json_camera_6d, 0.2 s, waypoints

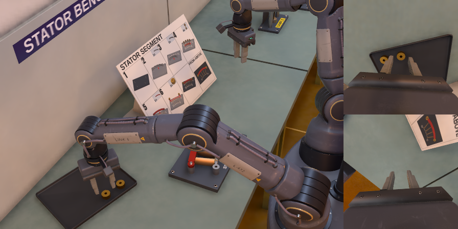R 260 -219 1637, 6 77 64, -48 -54 70, 34. L -205 219 1310, 7 77 63, -91 31 -28, 42. Base. Camera 1039, -6 -77 -64
{"right": {"position": [0.260, -0.219, 1.637], "rotation": [-0.875, 0.349, -0.335, -0.480, -0.535, 0.695], "gripper": 0.034}, "left": {"position": [-0.205, 0.219, 1.310], "rotation": [0.415, 0.557, -0.719, -0.907, 0.312, -0.282], "gripper": 0.042}, "base": [0.000, 0.000, 0.000]}

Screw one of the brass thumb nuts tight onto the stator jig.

{"right": {"position": [0.260, -0.219, 1.637], "rotation": [-0.875, 0.349, -0.335, -0.480, -0.535, 0.695], "gripper": 0.034}, "left": {"position": [-0.204, 0.229, 1.318], "rotation": [0.415, 0.557, -0.719, -0.907, 0.312, -0.282], "gripper": 0.042}, "base": [0.000, 0.000, 0.000]}
